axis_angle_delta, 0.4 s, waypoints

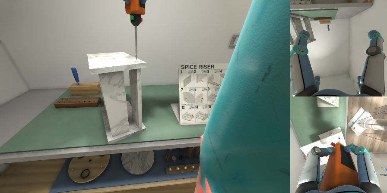R 367 -367 481, 1 1 -100, 9 100 1, 35, tips 0 -23 122, 26 0 122, 0 26 123, -22 0 122. L 400 352 232, 74 -67 -2, 49 57 -66, 126, tips 0 86 115, 86 0 115, 0 -86 115, -86 0 115. Base. Head -55 30. Camera 128 -74 403, 50 -71 -50, -82 -58 0

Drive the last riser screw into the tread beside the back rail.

right position: -0.1 0.0 -2.2; gripper: 2.1; thumb: 0.0 3.7 -2.9; index: -4.9 0.0 -4.5; middle: 0.0 -4.8 -4.6; ring: 4.6 0.0 -4.6
left position: -0.1 0.0 0.0; thumb: 0.0 0.0 0.0; index: 0.0 0.0 0.0; middle: 0.0 0.0 0.0; ring: 0.0 0.0 0.1
base: 0.0 0.0 0.0
